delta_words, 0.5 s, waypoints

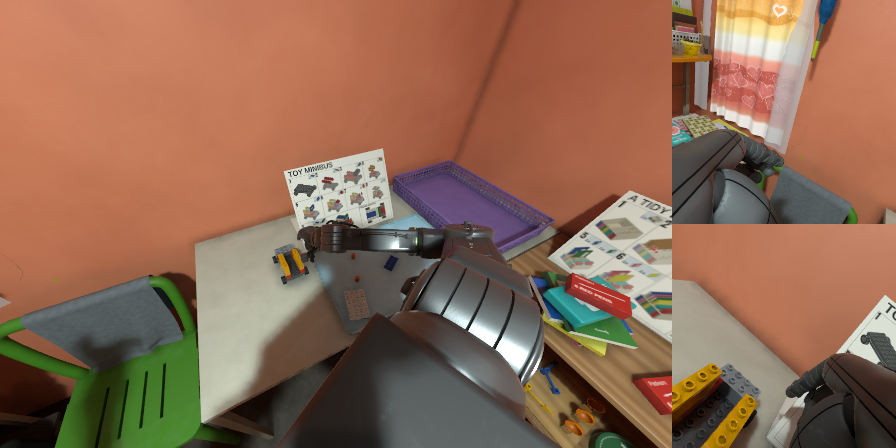R -100 561 474, -19 97 13, -54 -22 82, 57, tips 13 -8 104, 13 85 105, 5 37 62, -8 34 54, -18 32 49. L -509 227 -103, 20 59 78, 97 1 -25, 81, tips 13 10 103, 18 -89 104, 3 -89 105, -11 -90 102, -24 -88 86. Base. Head -50 44. Camera 1427, 0 69 72, 100 0 0

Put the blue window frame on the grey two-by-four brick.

R right 192 down 11 away 86 tipaway 13 ccw 18 tipright 14 open 1t500499500i500502500r500500500l500500501 L right 0 tipaway 0 B500500500
